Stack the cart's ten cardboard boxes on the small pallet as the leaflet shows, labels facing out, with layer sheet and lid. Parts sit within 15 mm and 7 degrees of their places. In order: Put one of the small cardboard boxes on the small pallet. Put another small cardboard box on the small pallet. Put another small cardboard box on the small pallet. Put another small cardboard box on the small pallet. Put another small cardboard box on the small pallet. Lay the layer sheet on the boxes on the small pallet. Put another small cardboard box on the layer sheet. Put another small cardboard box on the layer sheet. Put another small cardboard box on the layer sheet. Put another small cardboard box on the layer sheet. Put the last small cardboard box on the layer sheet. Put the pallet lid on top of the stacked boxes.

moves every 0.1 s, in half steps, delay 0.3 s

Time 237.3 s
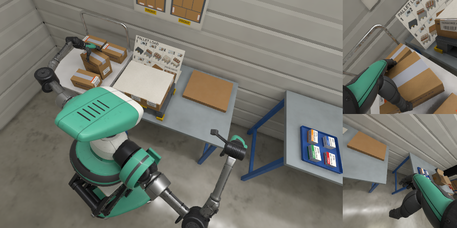C559 R587698323500600500570500571080t515499625i521594626m504594625r487595622l473596607e543702246 L378750517499600500445500416096t516514621i521388619m504389623r487388619l472395602e349701416

L501468498
L500484500t497479503i500511504m501513502r501506502
hold
hold
L510476494500504500500t496480503r501508502
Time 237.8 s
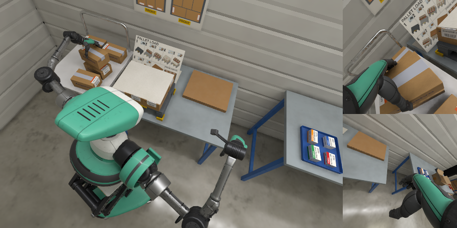C559 R587698323500600500570500571080t515499625i521594626m504594625r487595622l473596607e543702246 L378741518499600500446500416096t516514621i521388619m503389623r487389619l472395602e349701416

L522454490500508500500
L542440483500514500500
L561442475500522500500
L581454469501530498500t495480503r501507502
L592468466500534500500
